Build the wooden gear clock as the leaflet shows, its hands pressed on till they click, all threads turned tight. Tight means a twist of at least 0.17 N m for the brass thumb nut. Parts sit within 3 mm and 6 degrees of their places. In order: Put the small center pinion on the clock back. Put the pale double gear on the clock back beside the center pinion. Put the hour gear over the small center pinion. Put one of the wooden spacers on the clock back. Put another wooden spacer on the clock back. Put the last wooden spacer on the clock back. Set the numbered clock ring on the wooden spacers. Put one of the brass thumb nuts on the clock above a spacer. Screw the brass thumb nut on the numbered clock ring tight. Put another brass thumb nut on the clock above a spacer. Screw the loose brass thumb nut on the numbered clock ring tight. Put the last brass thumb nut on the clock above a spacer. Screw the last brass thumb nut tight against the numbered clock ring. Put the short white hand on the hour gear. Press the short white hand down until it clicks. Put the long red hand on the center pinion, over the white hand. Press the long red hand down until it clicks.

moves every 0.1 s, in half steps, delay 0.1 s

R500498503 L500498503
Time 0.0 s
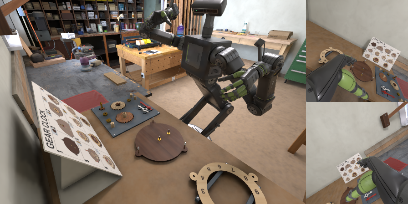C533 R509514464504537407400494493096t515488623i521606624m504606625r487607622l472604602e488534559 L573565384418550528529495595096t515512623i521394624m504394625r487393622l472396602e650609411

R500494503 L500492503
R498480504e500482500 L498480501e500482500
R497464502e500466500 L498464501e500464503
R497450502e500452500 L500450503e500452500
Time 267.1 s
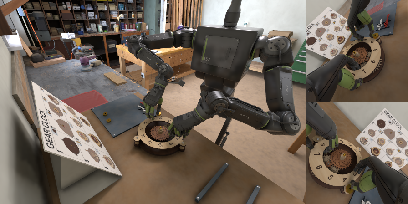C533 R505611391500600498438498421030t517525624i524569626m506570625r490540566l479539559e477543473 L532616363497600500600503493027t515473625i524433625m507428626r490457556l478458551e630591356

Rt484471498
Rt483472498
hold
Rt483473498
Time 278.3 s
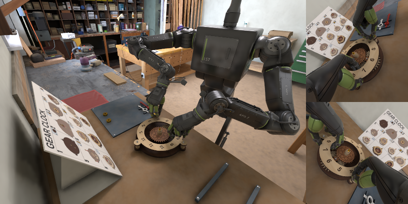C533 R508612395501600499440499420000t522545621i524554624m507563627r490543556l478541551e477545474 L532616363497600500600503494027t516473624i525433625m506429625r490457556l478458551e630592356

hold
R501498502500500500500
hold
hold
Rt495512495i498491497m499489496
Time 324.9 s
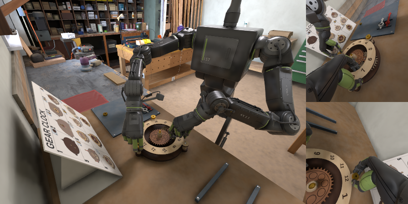C533 R488613345500600500491500400017t515530624i523562625m506563625r490541557l479540552e488552444 L533616362497600499600503495026t515473624i524433625m506432625r490457556l478458551e630592356

R502498503500580500500t502512497i499494498r499501499l500501499
R501498502500592500500t502513496i499493498m500493497r499502499l500501499
R501500502500602500500t502515496m500492497
R503498500501604502500t502516495i499492497m500491496e554500432
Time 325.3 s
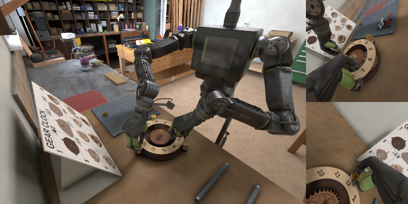C533 R488613345500600500435500424017t514530624i524562625m506563625r490543556l478542551e493553438 L533616362497600499600503494026t515473624i524433625m506432625r490457556l478458551e630592356

R501498502503602500500
R501498502503596500500
R502498503500584500500
R502498503500568500500
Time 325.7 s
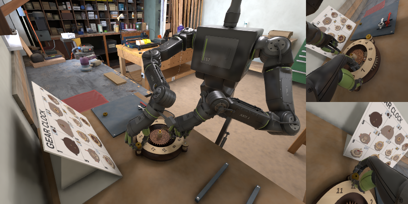C533 R488613345500600500401500485016t514530624i524561625m506563625r490543556l478542551e507554424 L533616362497600499600503494026t515473624i524433625m506432625r490457556l478458551e630592356

R502498503502550499500t502509498i499496499m500495499
R502498503502528499500t500501500i500499500m500499500 Lt502484496
Rt500498500i500502500m500502500
R502498506500498500500t500496500i500504500m500504500
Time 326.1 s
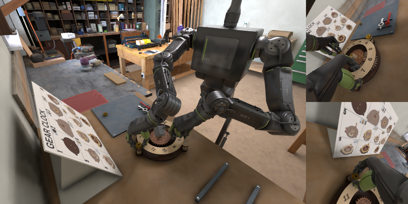C533 R488613345500600500401500516019t513529624i524562625m506564626r490543556l478542551e516553418 L533616362497600499600503494026t515473624i524433625m506432625r490457556l478458551e630592356

R501498504500486500500t501495500i500506500m500505500r500499502l500499501
R499498506500468500500i500506500m500505500r500498504l500498504
R501498504500448500500m500503500r501497505l501497504e441500541
R499498506500428500500t501499500m500501500r500499506l501499505
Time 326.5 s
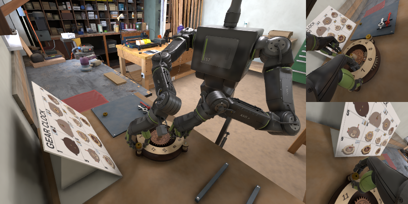C533 R488613345500600500400500500030t514525624i524569625m506570626r490542559l478540553e508554423 L533616362497600499600503494026t515473624i524433625m506432625r490457556l478458551e630592356

R500498503499414498500
R500498503499404498500r500501503l500500503e433498567
R501496504499398498500r500500502
R500496503499398498500l500500502e452492560
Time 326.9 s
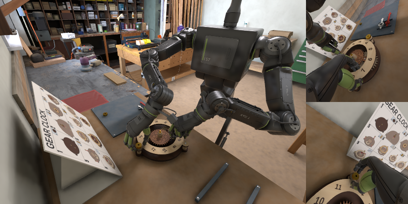C533 R488613345500600501421500439031t515524624i524570625m506570626r490541564l478539558e493553437 L533616362497600499600503494026t515473624i524433625m506432625r490457556l478458551e630592356

R501496502497404500500r500499501l501500501e467488542
R500496500497416500500r500499501l501500501
R500496500499424498500
R500496500499428498500t500502500m500498499
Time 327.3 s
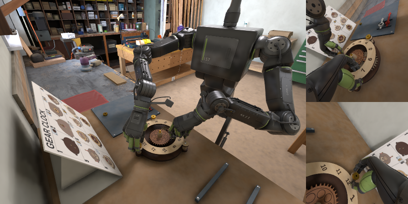C533 R488613345500600501475501403031t515524624i524570625m506570626r490540565l479539559e489552444 L533616362497600499600503494026t515473624i524433625m506432625r490457556l478458551e630592356

R500496500497430500500t501507499i499497500m500496499r500500499l500500499
R501498502497434500500t500502500i499499500m500499500r500500501l500499500
R501498502500438500500t500501500i500498500m500498500r500500501l500500501
R501496502500446500500t499497500i500496500m500496500l500500501
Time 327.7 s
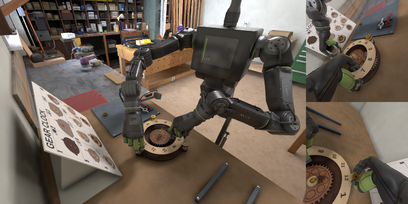C533 R488613345500600500524500403026t516527624i523568625m506568625r490540566l479539559e492555441 L533616362497600499600503494026t515473624i524433625m506432625r490457556l478458551e630592356

R504496502498464501500t500498500
R502498503498482501500i500496500m500496500
Rt500499500i500496500m500496500
R502498503500502500500i500496500m500496500
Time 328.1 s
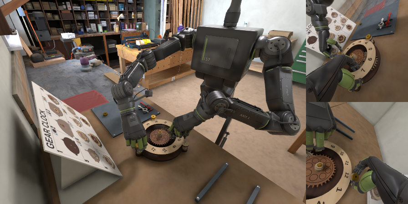C533 R488613345500600500545500411023t515525624i524564625m506563625r490540566l478539560e495556437 L533616362497600499600503494026t515473624i524433625m506432625r490457556l478458551e630592356

Ri500496500m500501500
R501498504i500496500
Ri500495500
Rt500505499i500498499m500496499r500500499l501500499
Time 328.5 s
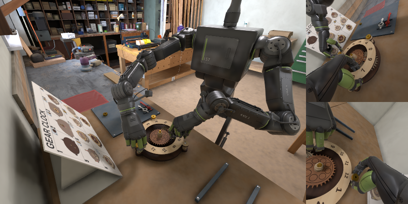C533 R488613345500600500544500410022t515525624i524560626m506563625r490540566l478539560e495556437 L533616362497600499600503494026t515473624i524433625m506432625r490457556l478458551e630592356

Rt501511498i499496498m500493498r500500497l501500497
R500498503500504500500
R501498502500520500500t500506499i499497499m500497499r500500497l501500497e488492511
R501498502501540502500t500508499i499496499r500500497l501500497
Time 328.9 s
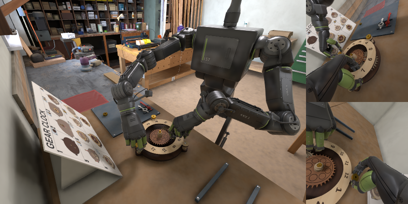C533 R488613345500600500542500409018t515527624i524559625m506561625r490540564l479539557e493555439 L533616362497600499600503494026t515473624i524433625m506432625r490457556l478458551e630592356

R501498504500556500500t501510498i499495498m500496498r500500497
R501498504500564500500r500500497l500500498
R502498503500568500500t502511497i499493498m500493498r500500497l500500498e489494516
R502498503500572500500l500501498e499510506
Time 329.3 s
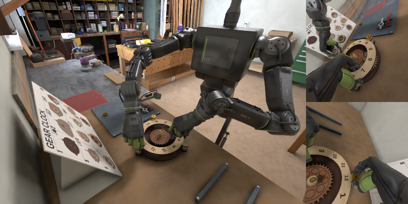C533 R488613345499600501502501400018t514528624i524559625m507561625r490540560l479539554e489552444 L533616362497600499600503494026t515473624i524433625m506432625r490457556l478458551e630592356

R502498503500574500500t502511497r500501498l500501498
R502498503500580500500t503513497i498492498m499491497
R503500500500592500500t503515496i498492497m499490496l500501499
R503500500500602500500t504516496i498491497r499501499
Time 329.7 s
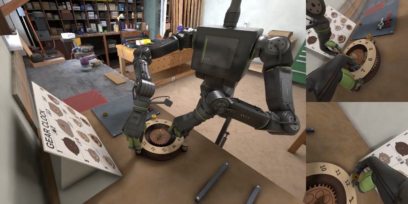C533 R488613345500600500448500414017t514528624i524559625m506561625r491540558l479540552e491554441 L533616362497600499600503494026t515473624i524433625m506432625r490457556l478458551e630592356

R504498502502604499500l500501499e556504431 Lt503483495
R504498502502602499500i499492497r500501499l500501499
R506498501503594500500
R507500502503582500500
